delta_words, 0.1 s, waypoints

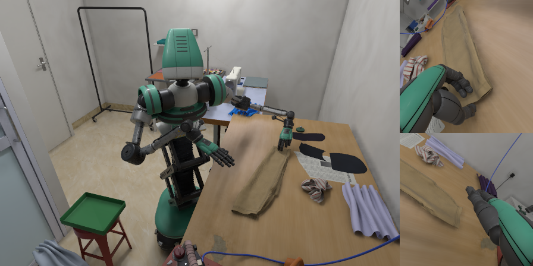R 59 726 950, 14 99 -7, 87 -15 -47, 30, tips 56 104 74, 27 144 97, 4 154 102, -18 145 98, -40 123 85. L 525 915 1348, -4 100 -8, 42 9 90, 20, tips 15 -29 124, 24 -64 125, 6 -64 125, -10 -40 66, -22 -39 60. Base. Camera 1731, -1 51 86, 100 1 0

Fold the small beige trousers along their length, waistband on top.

R right 1 tipaway 0 close 1t500499500i500500500m500500500r500500500 L left 2 down 2 near 4 tipaway 0 close 8t500495500i500504500m500505500r500501500l500500501 B500501499
